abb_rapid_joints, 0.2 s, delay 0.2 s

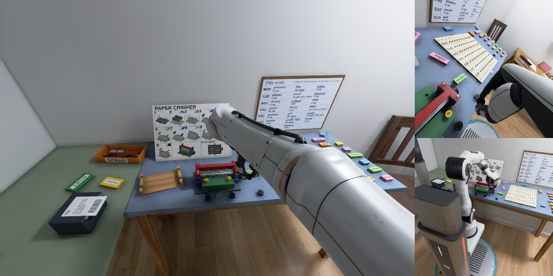R joints -10 -15 118 -66 95 68, 453 -67 121, 0 1 -100, 18 -98 -1, 7, tips 22 45 176, 23 85 178, 9 62 91, -14 59 81, -31 59 73. Torso joints 290. Base. Camera 28 147 577, 84 -9 -54, -11 -99 0
MoveAbsJ [-9.5,-15.3,117.7,-66.1,95.4,68.1], vmax, fine, tool0;
g_MoveTo 7.3;
Set_thumb [21.7,45.1,175.9];
Set_index [22.5,85.2,178.0];
Set_middle [9.4,62.1,91.4];
Set_ring [-14.0,58.7,80.9];
Set_little [-30.8,59.0,73.4];
Set_torso [290.0];
Set_base [0.0,0.0,0.0];

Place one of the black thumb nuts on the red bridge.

MoveAbsJ [-10.7,-11.4,111.3,-63.3,88.8,59.2], vmax, fine, tool0;
g_MoveTo 0.0;
Set_thumb [22.6,56.6,172.7];
Set_index [23.8,73.2,173.9];
Set_middle [9.4,63.0,89.5];
Set_ring [-14.1,59.9,79.4];
Set_little [-30.6,59.5,71.7];
Set_base [0.0,0.1,0.0];
